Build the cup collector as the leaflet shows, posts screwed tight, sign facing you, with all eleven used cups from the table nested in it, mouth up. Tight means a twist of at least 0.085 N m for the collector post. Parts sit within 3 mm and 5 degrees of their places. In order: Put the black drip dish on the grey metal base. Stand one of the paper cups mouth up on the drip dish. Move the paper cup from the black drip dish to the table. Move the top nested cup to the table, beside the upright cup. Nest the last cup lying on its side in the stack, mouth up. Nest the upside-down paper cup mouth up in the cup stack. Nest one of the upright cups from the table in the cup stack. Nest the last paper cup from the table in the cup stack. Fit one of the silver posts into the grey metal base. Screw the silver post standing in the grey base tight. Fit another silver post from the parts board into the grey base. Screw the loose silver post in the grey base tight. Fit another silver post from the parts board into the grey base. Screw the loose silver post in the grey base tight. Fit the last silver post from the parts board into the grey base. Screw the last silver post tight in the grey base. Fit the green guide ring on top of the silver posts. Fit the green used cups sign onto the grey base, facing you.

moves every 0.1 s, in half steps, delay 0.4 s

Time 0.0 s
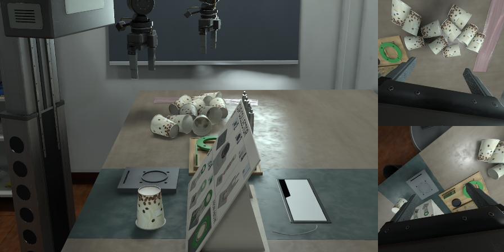C519 R461578612500600500536500593110e472496555 L516579718500600500536500593110e488468755

hold
R500506500 L500506500
R500518500e500518500 L500518500e500518500
R500532500e500534500 L500532500e498534500
R500538500e500540500 L500538500e498540502
R500528500e500528500 L500528500e498530502
R500514500 L500514500
R498504500 L498504500
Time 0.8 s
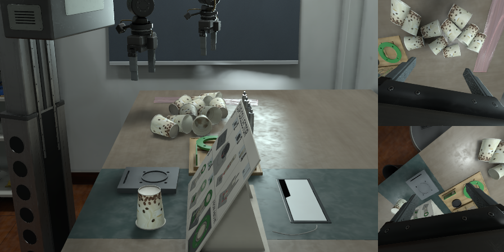C519 R460581612500600500536500593110e472500555 L516582718500600500536500593110e488472755

hold
hold
hold
hold
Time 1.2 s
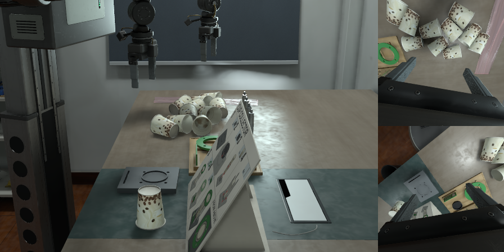C519 R461585612500600500536500593110e472503555 L516586718500600500536500593110e488476755

B501500505
B502500517
B504500533
L499500504 B507500548
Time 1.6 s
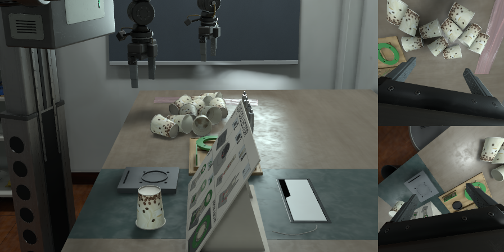C519 R461585612500600500536500593110e472503555 L516586718500600500536500593110e488476755

R501500504 B508500560
L499502504 B509501567
B509501569
B509501567
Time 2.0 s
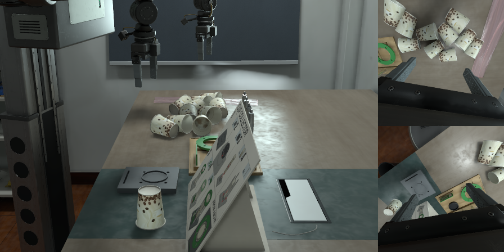C519 R463585616500600500530500595110e477503559 L512586725500600500530500595110e483476759

B508500561
B507500550
B506500538
B503500522
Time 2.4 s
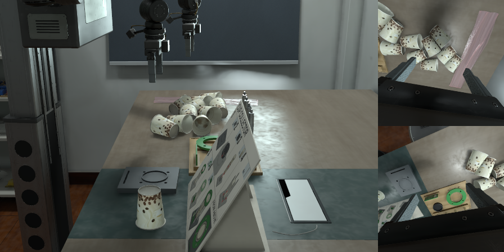C519 R470585634500600500508500600110e497503582 L492586751500600500508500600110e455476779

L503498496
R499500496
hold
L500500498
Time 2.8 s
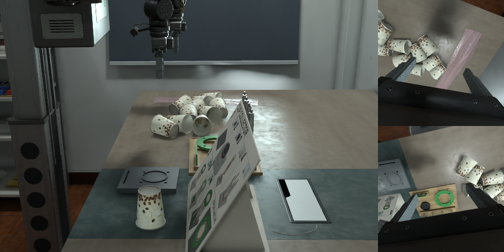C519 R472585643500600500496500600110e505503595 L481586762500600500496500600110e440476785

hold
hold
hold
hold
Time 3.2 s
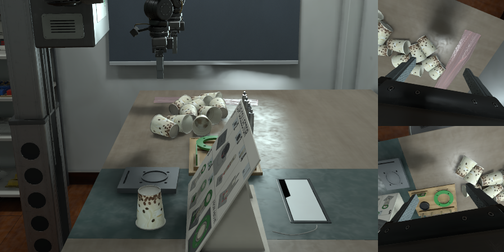C519 R472585642500600500496500600110e505503595 L481586762500600500496500600110e440476785

hold
R502500498500504500500
R509502498500512500500
R518504493498526500500
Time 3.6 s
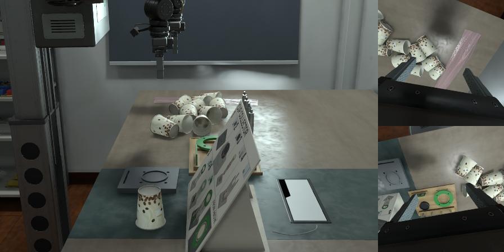C519 R472585643500600500496500600110e505503595 L481586762500600500496500600110e441476785

R527506487498542502500e504496478
R537508481498558502500e506494469
R546510477498570502500e508490461
R555512472498582500500e507490456
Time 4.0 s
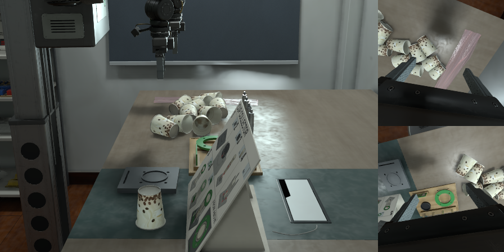C519 R474585642500600499505501600110e506504594 L481586762500600500496500600110e441476785

R562512468498592500500e506490452
R569512461496604499500e507492446
R576512456496610499500e506492442
R579514451498614498500e502492441
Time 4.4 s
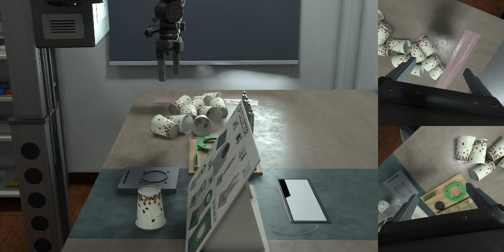C519 R481587638498600498543502590110e507503589 L481586762500600500496500600110e441476785

R581512445498614498500e500492439
R579510441498614498500e498488438
R578510436499612496500e498494438
R574508436499608496500e496492440
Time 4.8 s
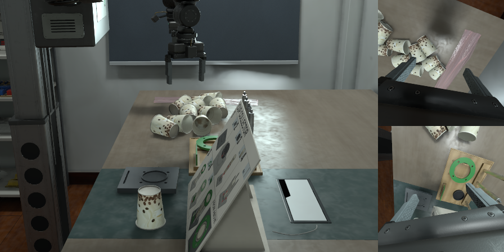C519 R495590631497600497592504538110e508501578 L481586762500600500496500600110e441476785

R568506434499600496500e495492446
R561508439499590496500e494494450
R554502446501580496500e493492456
R543504452501568496500e493494464
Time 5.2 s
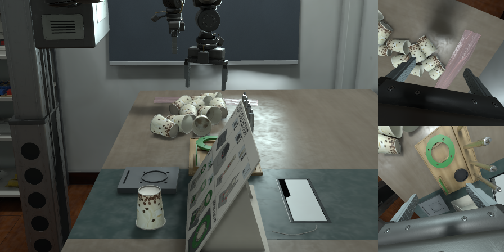C519 R512592619497600498592502461110e508499566 L481586762500600500496500600110e440476785

R535502458501554496500e494496470
R525502468500538498500e496496481
R514500480500522500500e497498485
R506498493500510500500
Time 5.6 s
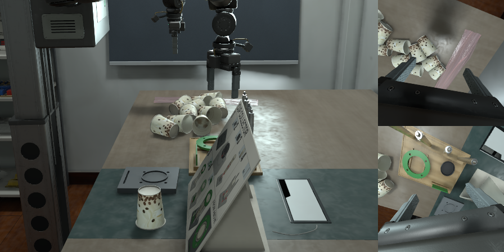C519 R524593606499600500552500414110e507498556 L481586762500600500496500600110e441476785

hold
hold
R500500500
hold
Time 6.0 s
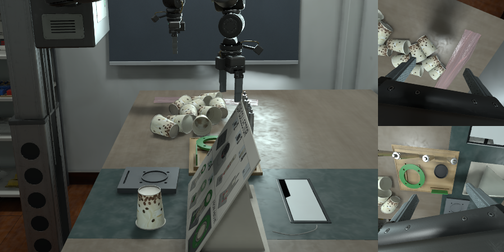C519 R528594601499600500530500404110e506497551 L481586762500600500496500600110e441476785

R500502500 L498500502500502500500
R500504500 L493498507500506500500
R500514500500500500497 L483496515500512500500
R498532500 L471492523500520500500
R498554500500500498493 L461490533500528500500
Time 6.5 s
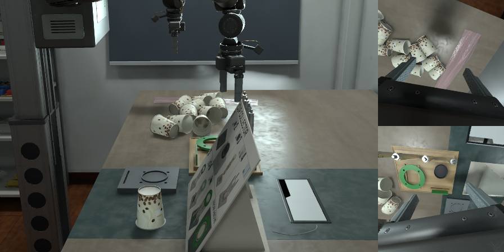C519 R528594601500600500529500404110e506497551 L481586762500600500496500600110e440476785

R498578500 L451488541500534500500
R500594500500498500495 L446488542500538500500
R500606500 L444490544500540500500
R500610500500500500495 L446490544502540500500e433492507
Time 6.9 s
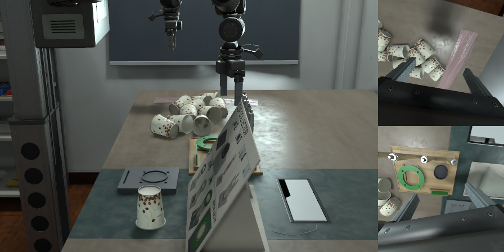C519 R528600601500600500529500404103e506502552 L476585766500600500510500600110e432477788

R498608498 L446488544502538500500e446470495
R498604498500500498496 L446488544502538500500
R500592498 L449494541500538502500
R500576500 L458504534500538500500
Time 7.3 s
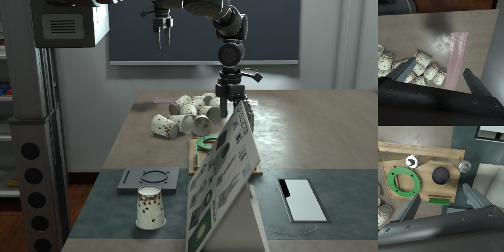C519 R528620601499600500530500405093e506517555 L465583775501600499536500593110e416479792

R500552502 L470518527500538500500
R500530500 L480534516500540500500
R500512500 L490548508502540500500
L498556502502538500500
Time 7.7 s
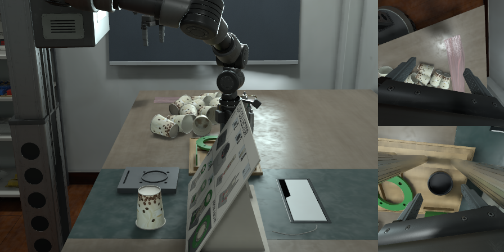C519 R528638601500600500530500405089e505528559 L456581782500600500557500582110e409474790

L501556496500538500500
L505550487500538500500
L512540470500540500500
L521528449500540500500
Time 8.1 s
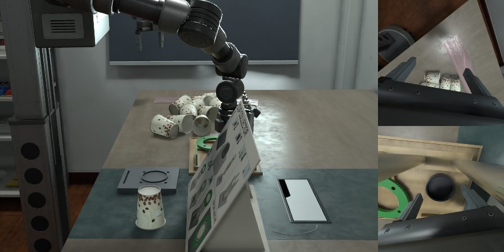C519 R528643601500600500530500405089e504533561 L452589785500600500578500563110e407475791

L527514428500540500500
L527506428500534500500
L521502445502524500500
L513500464500514500500
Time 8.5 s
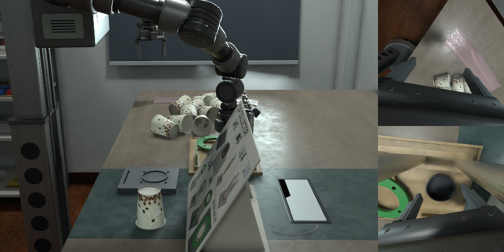C519 R528643601500600500530500405089e504533561 L454599782500600500592500539110e410486794

L510500471500512500500
L511500474500512500500e500578498
L512500470500512500500e513566495
L513500468500512500500e526534495
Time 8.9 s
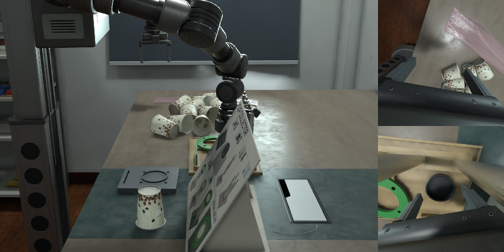C519 R528643601500600500530500405089e504533561 L459600768500600500598500518110e412506796

L513500468500514500500e531512496
L510500469500514500500e531504496
L512498470500512500500e533500497
L512500470500512500500e535496497
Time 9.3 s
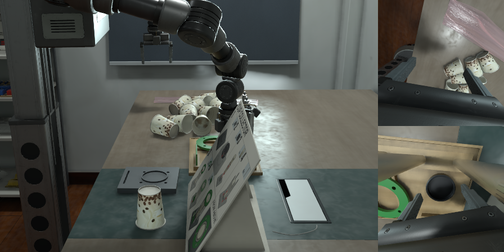C519 R528643601500600500530500405089e504533561 L461600763500600500599500511110e412516796

L512500470500512500500e536500495
L513500466500516500500e540498494
L518500453500520500500e558502487
L521498445500524500500e566502485
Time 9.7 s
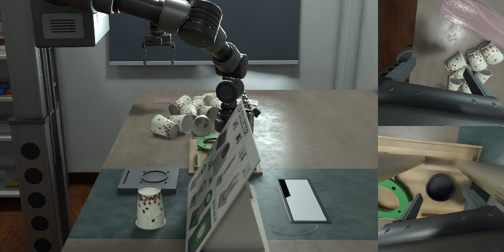C519 R528643601500600500530500405089e504533561 L464600756500600500600500500110e421518795

L518498453500520500500e558498485
L512500470500512500500e537496491
L505500487500506500500
hold
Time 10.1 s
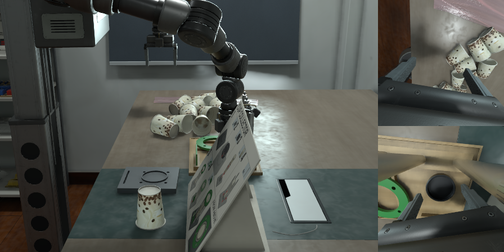C519 R528643601500600500530500405089e504533561 L467600749500600500599500489110e428518794

hold
hold
R500504500
R502506500
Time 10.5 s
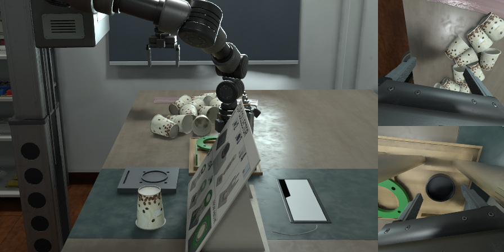C519 R528643601500600500530500405089e504533561 L469600744500600500598500481110e436518791

R502512500
R502516500
R500520500
R500520500
